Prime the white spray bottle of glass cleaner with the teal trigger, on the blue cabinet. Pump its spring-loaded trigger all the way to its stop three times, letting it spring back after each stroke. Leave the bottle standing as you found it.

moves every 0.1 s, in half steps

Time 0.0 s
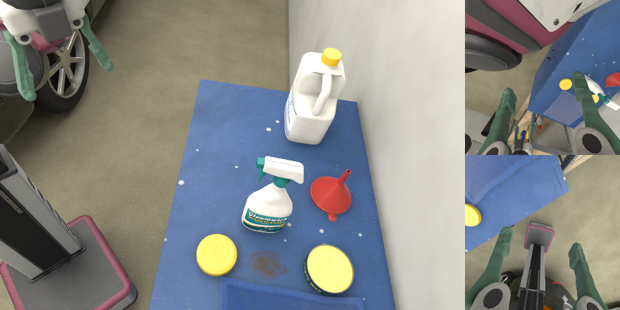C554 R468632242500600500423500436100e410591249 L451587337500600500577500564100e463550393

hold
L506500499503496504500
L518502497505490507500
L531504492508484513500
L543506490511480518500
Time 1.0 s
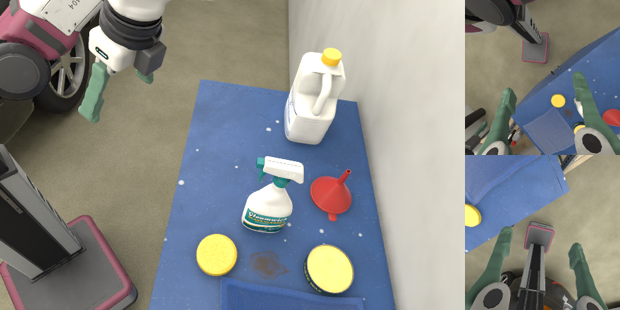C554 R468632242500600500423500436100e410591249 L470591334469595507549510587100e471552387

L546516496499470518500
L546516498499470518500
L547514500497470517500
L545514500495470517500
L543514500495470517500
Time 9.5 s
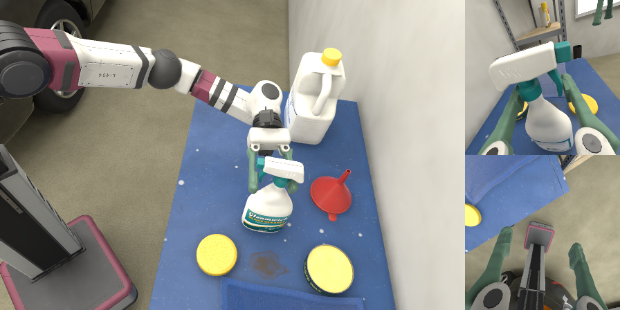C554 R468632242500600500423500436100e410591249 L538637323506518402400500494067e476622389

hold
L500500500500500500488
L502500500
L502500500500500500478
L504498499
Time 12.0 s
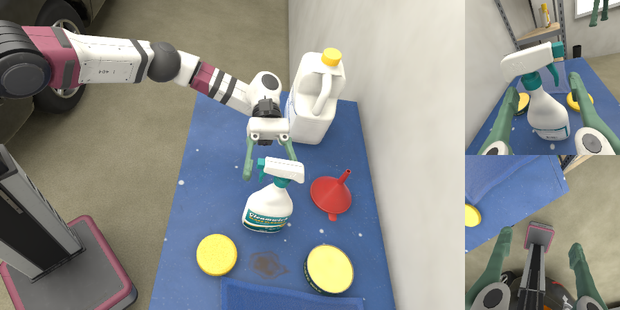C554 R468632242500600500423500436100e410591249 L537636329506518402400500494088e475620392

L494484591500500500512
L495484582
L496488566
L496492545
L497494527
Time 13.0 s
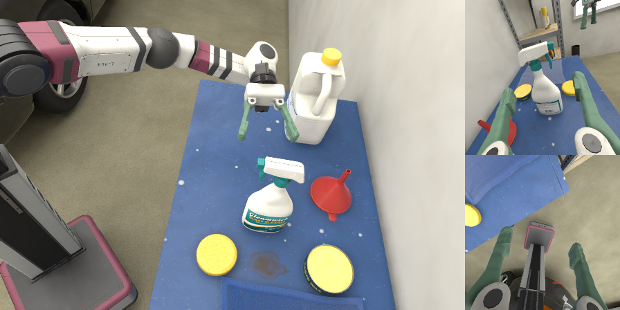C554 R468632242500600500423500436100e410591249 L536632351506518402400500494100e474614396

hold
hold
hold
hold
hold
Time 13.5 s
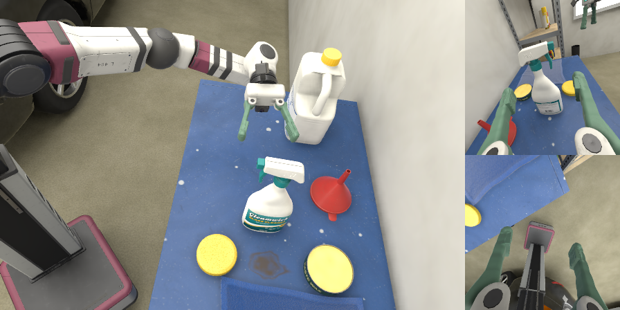C554 R468632242500600500423500436100e410591249 L536632351505518402400500494100e474614396

done
